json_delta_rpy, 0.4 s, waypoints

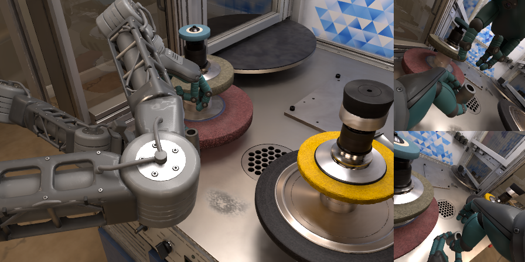R 559 -194 229, 0 0 -100, 71 -70 0, 52, tips 15 13 124, 24 80 125, 6 80 125, -10 40 66. L 547 -222 132, 56 -72 -41, -79 -61 0, 26, tips 14 -26 124, 24 -66 125, 6 -67 125, -10 -42 56. Camera 109 -721 680, 54 58 -61, 72 -70 -4

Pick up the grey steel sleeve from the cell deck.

{"right": {"position": {"x": 0.3, "y": -0.2, "z": 0.4}, "grip": 0.55, "thumb": {"thumb_x": 0.1, "thumb_y": -0.3, "thumb_z": 0.0}, "index": {"index_x": 0.0, "index_y": -0.3, "index_z": 0.0}, "middle": {"middle_x": 0.0, "middle_y": 0.1, "middle_z": 0.0}, "ring": {"ring_x": 0.0, "ring_y": 0.0, "ring_z": 0.1}}, "left": {"position": {"x": 9.8, "y": 28.9, "z": 25.0}, "rotation": {"roll": -0.1, "pitch": 0.0, "yaw": 7.5}, "grip": 0.12, "thumb": {"thumb_x": 2.8, "thumb_y": -19.5, "thumb_z": -5.5}, "index": {"index_x": -1.7, "index_y": 10.2, "index_z": -2.7}, "middle": {"middle_x": -0.3, "middle_y": 10.1, "middle_z": -3.5}, "ring": {"ring_x": 0.0, "ring_y": -0.7, "ring_z": -0.7}}}
